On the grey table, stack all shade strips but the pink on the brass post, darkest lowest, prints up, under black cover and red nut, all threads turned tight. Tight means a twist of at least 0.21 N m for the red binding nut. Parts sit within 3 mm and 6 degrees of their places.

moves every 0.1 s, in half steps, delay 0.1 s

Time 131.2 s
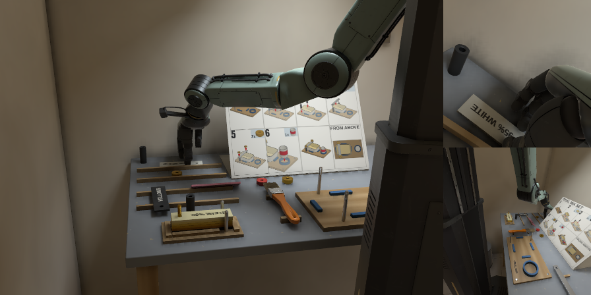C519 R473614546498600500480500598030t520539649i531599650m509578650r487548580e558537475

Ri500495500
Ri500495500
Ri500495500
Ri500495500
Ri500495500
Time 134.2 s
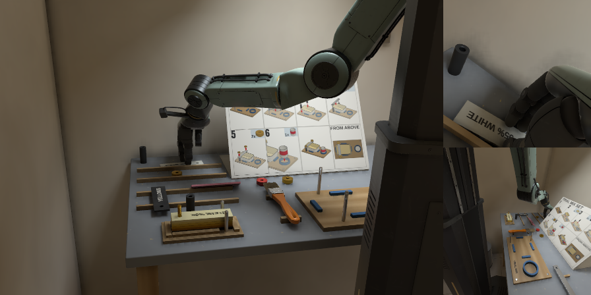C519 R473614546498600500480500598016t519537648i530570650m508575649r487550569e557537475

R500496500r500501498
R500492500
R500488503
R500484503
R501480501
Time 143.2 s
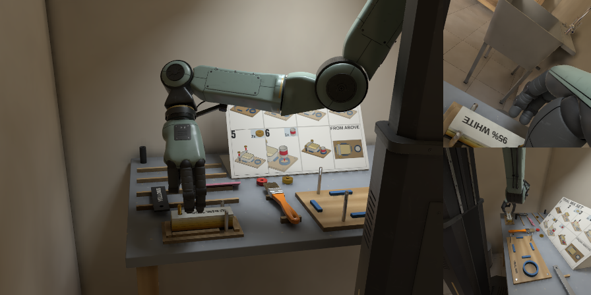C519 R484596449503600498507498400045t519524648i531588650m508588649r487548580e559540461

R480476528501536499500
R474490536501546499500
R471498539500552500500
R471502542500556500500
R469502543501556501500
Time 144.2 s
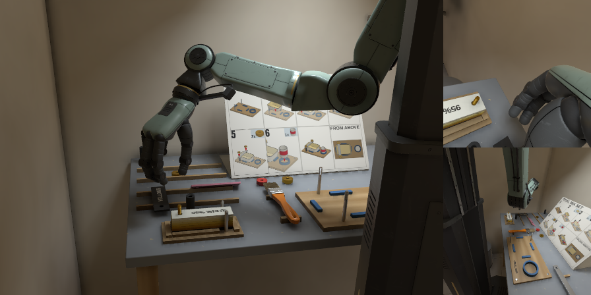C519 R469592469503600497423500436045t519524648i531588650m508588649r487548580e568543464

R471502539503554500500
R475502535503548500500
R480500528501536501500
R487500518501524501500
R493500510503514500500
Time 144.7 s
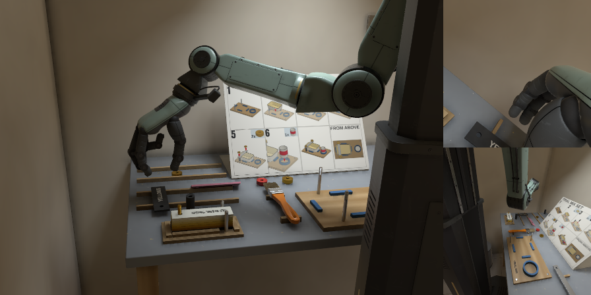C519 R462593479502600496403501474045t519524648i531588650m508588649r487548580e569544463

hold
R500500500501500501500
hold
hold
R502522487
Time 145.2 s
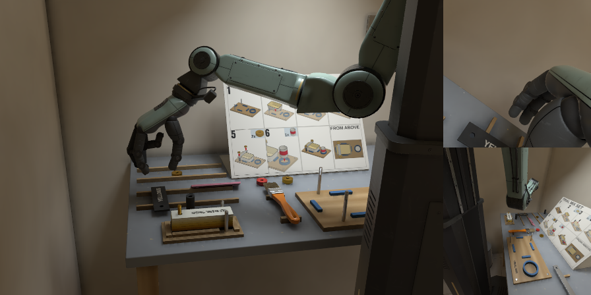C519 R462593480501600497402501478045t519524648i531588650m508588649r487548580e570544463

R503544477
R506560477
R505564485
R503554492501500501500
R500540497
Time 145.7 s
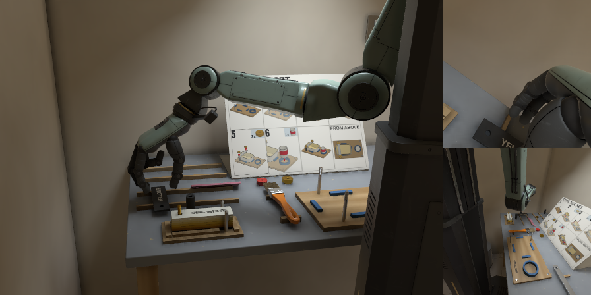C519 R462606475502600497402501478045t519524648i531588650m508588649r487548580e571545461

R500524500
R500510500
hold
hold
Ri500499500m500499500
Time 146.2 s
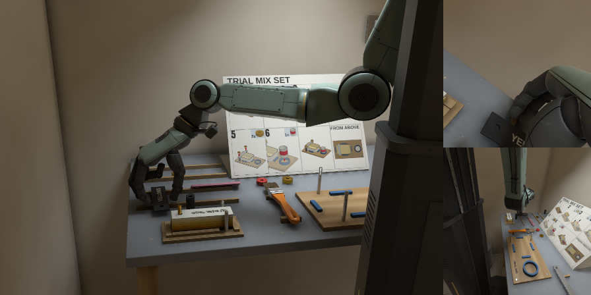C519 R462611475501600497402500478045t519524648i531587650m508588649r487548580e571544461

Rt500504500i500496500m500496500
hold
Ri500496500m500496500
Rt500503500i500496500m500496500
Ri500496500m500496500
Rt500503500i500496500m500496500
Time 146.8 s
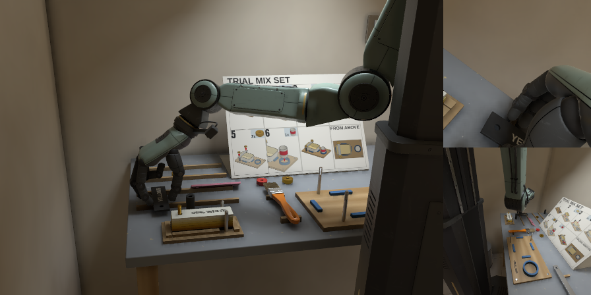C519 R462611475501600498402500478034t520529648i531581650m508582649r487548580e571545461

Rt500503500i500496500m500496500
Ri500496500m500496500
Rt500503500i500496500m500496500
Rt500503500i500495500m500496500
Rt500503500i500495500m500496500
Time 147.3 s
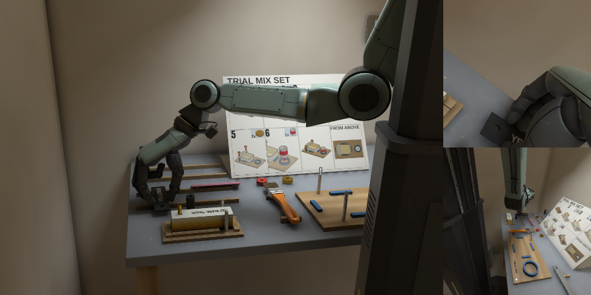C519 R462611475501600497402500478022t520533648i531574650m508575650r487548580e571545461

Rt500503500i500495500m500495500
Rt500503500i500495500m500495500
Rt500499500i500495500m500501500
Ri500495500m500501500
Ri500495500
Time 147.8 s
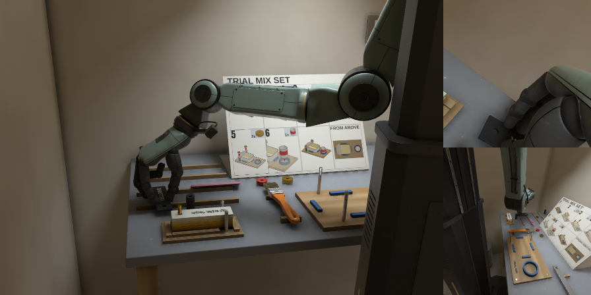C519 R462611475501600498402500478017t520534648i531567650m508573650r487548580e571545461

Rt500502500i500499500m500499500
Rt500507499i499498499m500496499r500500499
Rt501511498i499497498m499494498r500500496
Rt501513497i499495498m499494497
R500496500r500500496
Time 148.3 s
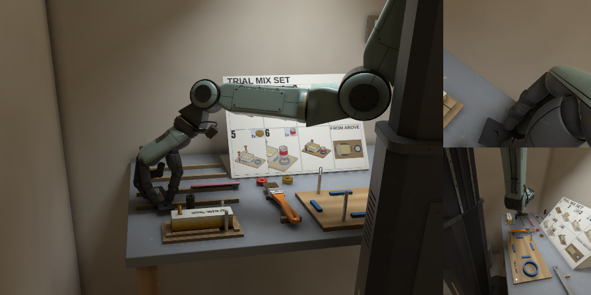C519 R462611475501600498402500478016t519534649i531565650m508573650r487548576e571545461

R500490500r500500497
R500476500r500500497
R500462500r500501497
R501448499
R503438497500504500500r500501497
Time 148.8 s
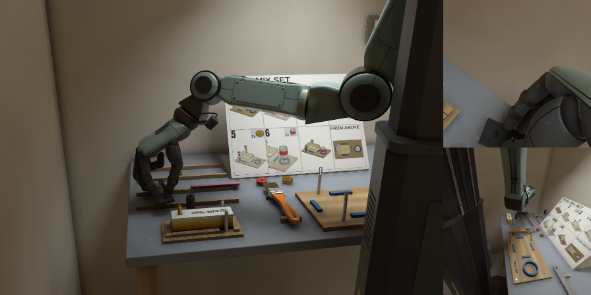C519 R462604475501600498402500478015t519535649i531565650m508573650r487549572e572545461

R507440493499512499500
R514450489499522499500r500501497
R522468482500534500500
R527484474500546500500
R532496469500550500500r500502499
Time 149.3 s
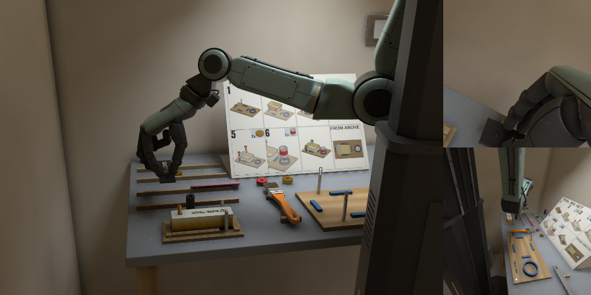C519 R466591472500600497400500500015t519535649i531565650m508573650r487550568e577546458

R530500471500550500500
R529500472500552500500t500507498i499498499m500496499
R530502471500552500500
R532504469500552500500t499495503i501501502m501502503r500496513
R532504469500552500500t499497503m501500503
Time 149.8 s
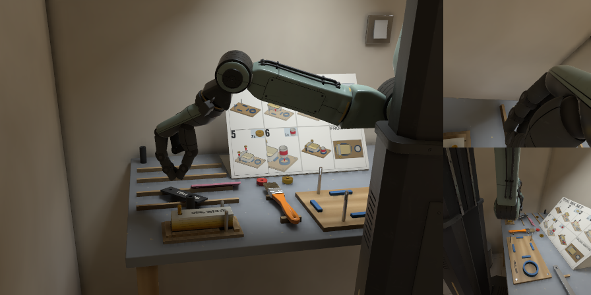C519 R476591463498600497414499552000t520546647i530561649m508566648r487550570e590549451

R532504469500554497500t500499502m500498502
R533504468500556497500t500504501m500495500r500500502
R526504475500546500500t500505500m500496500
R513504488t500506500
R503502497500504497500t500504499i500498499m500498499
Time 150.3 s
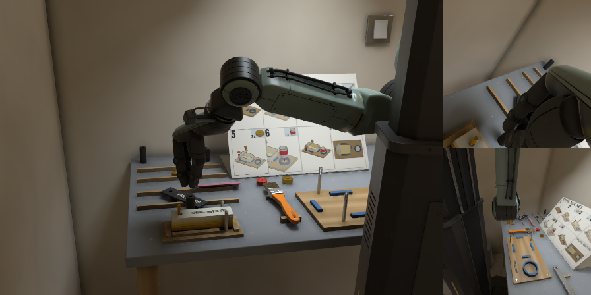C519 R483592456496600499442499582000t519548649i531562650m508563650r487548580e590549449

Rt501507498i499496499m499496498r500501497
Rt501507498r500500496
R500500500500500500500t500503499i499499499m500498499
Rt500502499r500500497
hold
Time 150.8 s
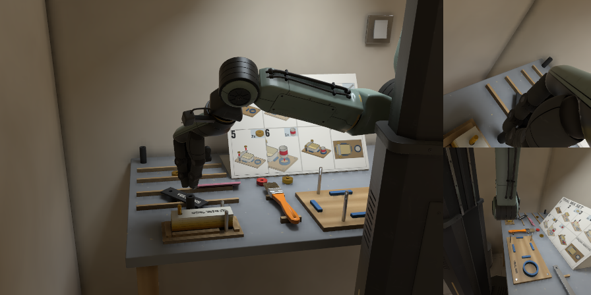C519 R483592457497600499443499582000t519549649i530561650m508561650r487548575e589548449

Rt501503499r500501499
R499500501500498500500
R497500508500486500500t500497500i501505501m500505500r500500501
R493500518500472500500t500484501i503521503m500515501r500499504
R490500527500460500500t501483500i501520501m500520501r500499505
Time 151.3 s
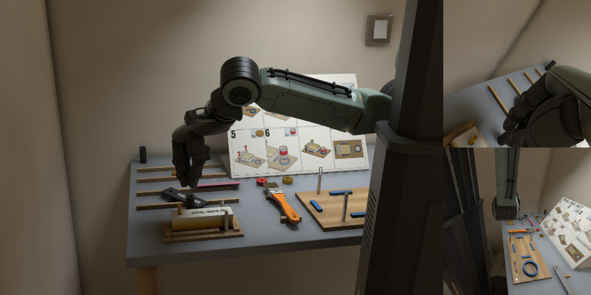C519 R482592458497600498434499575005t519544649i532569651m508567650r487549576e591549450

R488500531500452500500t500480500i499519499m500520500
R485500534499448501500
R484500532499448501500m500506500
R485500531500450500500
R487500532500452500500m500501500
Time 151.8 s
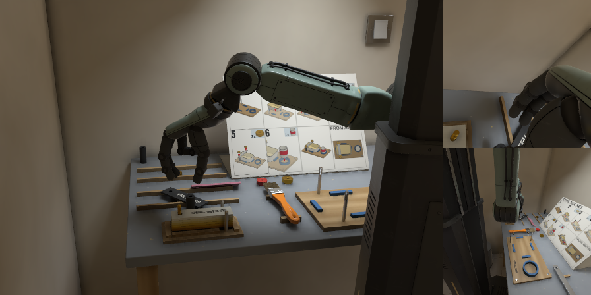C519 R478592467499600497407500536044t519525649i531588650m508587650r487548579e593549452

R487502532500450503500
R487500532500450503500
R485500534500450500500
R482500534500446500500
R482502534501444499500
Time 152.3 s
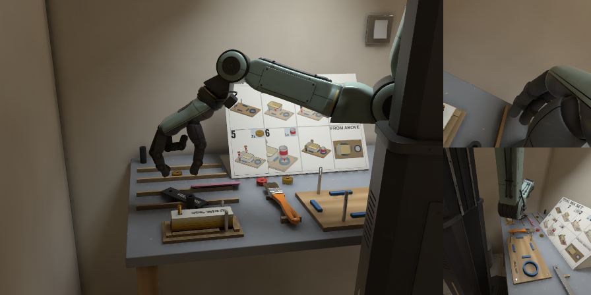C519 R474592475500600497400500493045t519524649i531588650m508588650r487548579e586548456

R484500535501444499500
R485500536500444500500
R485500536500444500500
R485500534500446500500
R487498529501452499500
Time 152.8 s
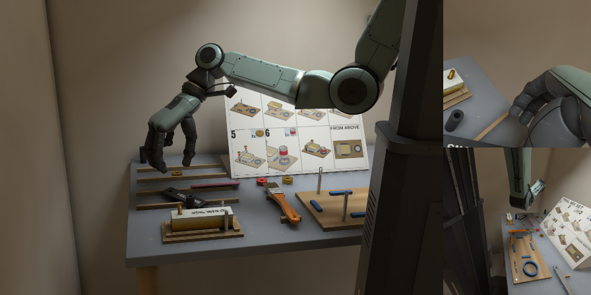C519 R470593485501600498418500442045t519524649i531588650m508588650r487548579e569543467

R488500522501462499500
R491500517499474499500
R496498510499486499500
R499498504500494500500
hold
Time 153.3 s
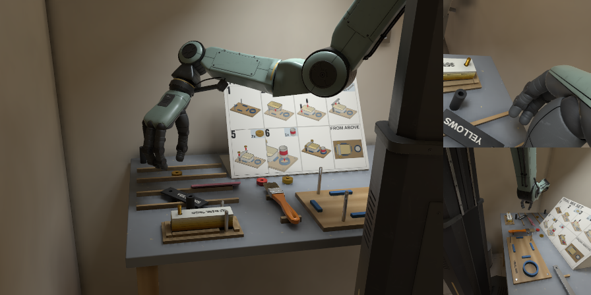C519 R467593489503600498437500423045t519524649i531588650m508588650r487548579e557536475

hold
R510522493
R519544485503500500500
R519560485
R512562489
R509556495500502500500
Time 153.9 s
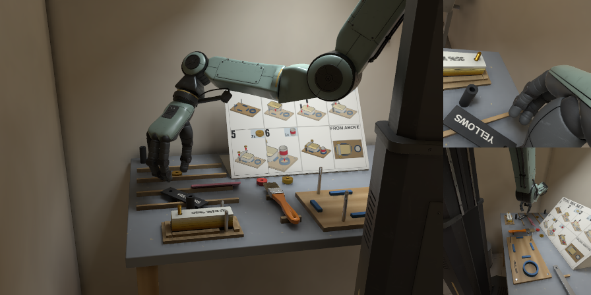C519 R471603487503600499437501422045t519524649i531588650m508588650r487548579e559538473

R503542500
R500524500
R500508500
R500502500
hold
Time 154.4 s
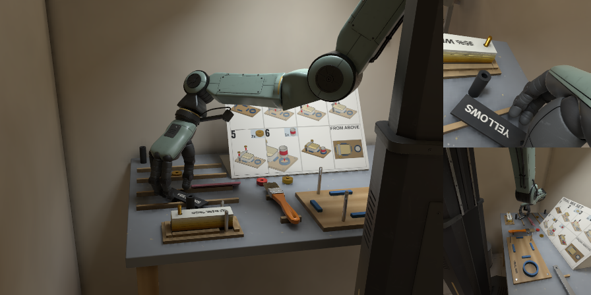C519 R471611487503600499436501423045t519524649i531588650m508588650r487548579e559538473

hold
Rt500502500i500498500m500498500
Rt500505500i500495500m500495500
Rt500505500i500495500m500495500
Rt500505500i500495500m500495500
Rt500504500i500495500m500495500
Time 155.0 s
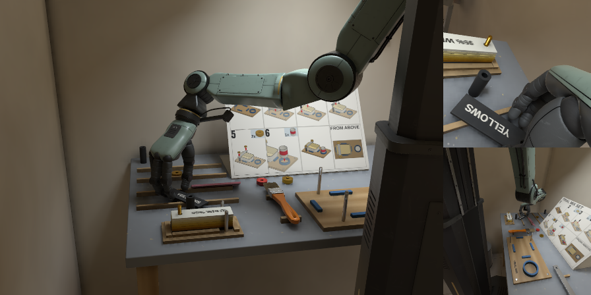C519 R471611487503600499436501423034t519530649i531582650m508582650r487548579e559538473

Rt500504500i500495500m500495500
Rt500504500i500495500m500495500
Rt500504500i500495500m500495500
Rt500504500i500495500m500495500
Rt500505500i500494500m499500500
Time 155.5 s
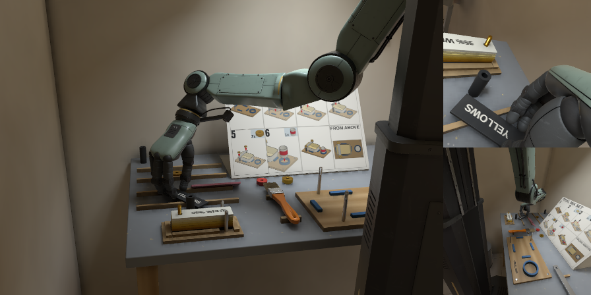C519 R471611487503600499436501423020t520535649i531574650m508575650r487548579e559538473

Rt500505500i500494500m500502500
Rt500500499i500494500m500502500
Rt500502499i500498499m500499499
Rt500507498i499497498m500496499r500500499
Rt501512498i499496498m500495499r500500497
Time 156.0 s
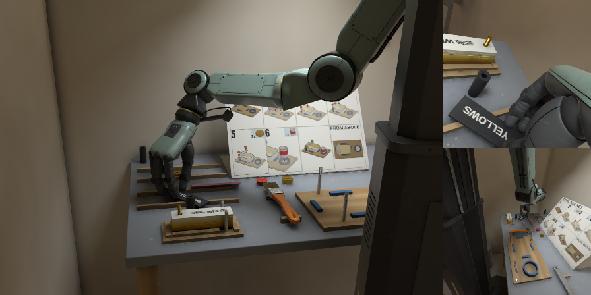C519 R471611487503600499436501423017t519537649i531571650m508575649r487548579e559538473

Rt502514497i499494498m500495498r500500496
Rt502513497r500500496
R501498499r500500497
R500494500r500500497
R500488500r500501497
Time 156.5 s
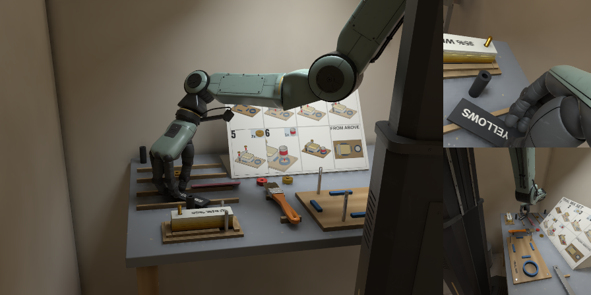C519 R471611486503600499436501423016t518538649i531570650m509575650r487548574e560538473

R500484500
R500484500r500501497
R500482500
R500486500r500501497
R500490500
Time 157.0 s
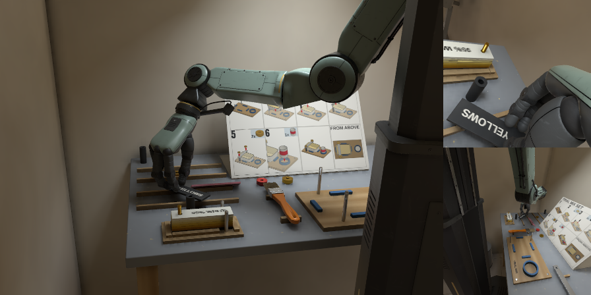C519 R471606486503600499436501423016t518538649i531570650m509575650r487550569e560538473

hold
Rr500502499
hold
hold
R500478500
R501456499500498500500
